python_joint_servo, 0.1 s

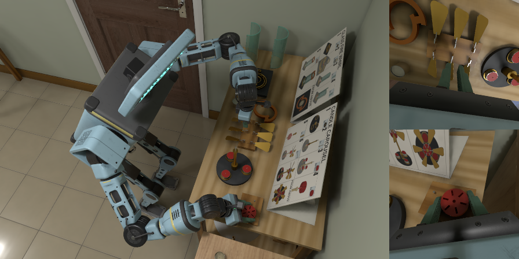R joints 72 34 -32 101 -134 66 6, 657 -196 29, 66 38 -65, 50 -86 0, 57. L joints 129 37 -88 101 -87 94 -112, 528 166 104, 4 0 -100, 7 -100 0, 15. Torso joints 320. Base. Camera 706 -661 1311, -26 49 -83, 92 37 -7
right.servo_j([1.258, 0.600, -0.556, 1.771, -2.338, 1.154, 0.108])
right.gripper.move(0.057)
left.servo_j([2.243, 0.649, -1.528, 1.767, -1.513, 1.638, -1.950])
left.gripper.move(0.015)
torso.move(0.320)
base.move(0.000, 0.000, 0.000)

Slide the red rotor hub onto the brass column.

right.servo_j([1.268, 0.601, -0.554, 1.776, -2.333, 1.167, 0.113])
right.gripper.move(0.053)
